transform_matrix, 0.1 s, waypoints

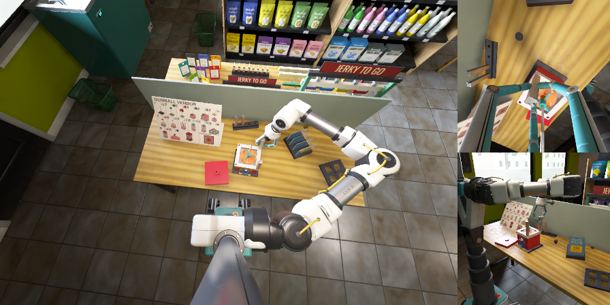R 473 -183 228, 7 15 -99, -99 13 -4, 16, tips 0 -12 199, 12 8 199, -13 8 200. Base. Camera 57 -7 1128, 36 2 -93, 3 -100 0
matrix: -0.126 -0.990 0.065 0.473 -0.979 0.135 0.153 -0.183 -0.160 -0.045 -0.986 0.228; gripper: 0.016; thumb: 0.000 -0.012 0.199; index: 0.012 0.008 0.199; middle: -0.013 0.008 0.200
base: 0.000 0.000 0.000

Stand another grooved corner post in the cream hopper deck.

matrix: -0.136 -0.989 0.059 0.473 -0.977 0.144 0.155 -0.183 -0.162 -0.036 -0.986 0.224; gripper: 0.001; thumb: 0.000 -0.008 0.198; index: 0.000 0.004 0.195; middle: 0.000 0.003 0.195
